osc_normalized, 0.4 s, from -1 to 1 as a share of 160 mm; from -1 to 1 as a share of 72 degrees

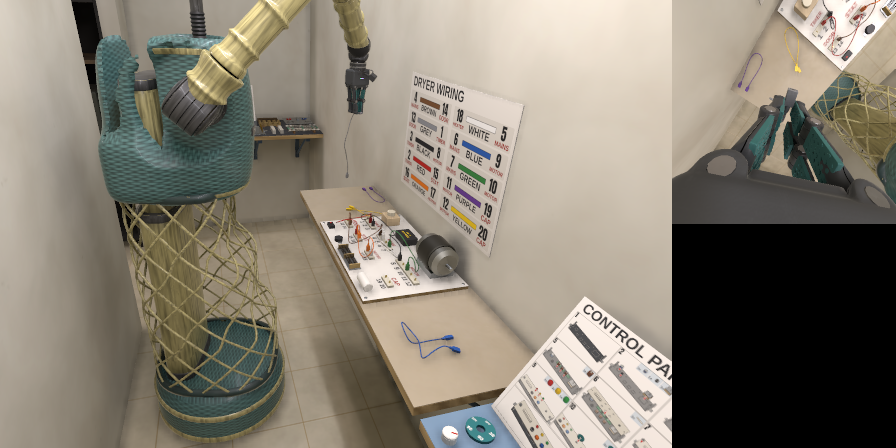R 561 271 1256, 0 -1 -100, -83 -56 1, 11. Base. Camera 442 -1426 1589, 3 89 -45, 100 -2 3

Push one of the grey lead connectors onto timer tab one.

[-0.120, 0.483, -0.059, 0.000, 0.000, 0.000, 0.84, 0.000, 0.000, 0.000]
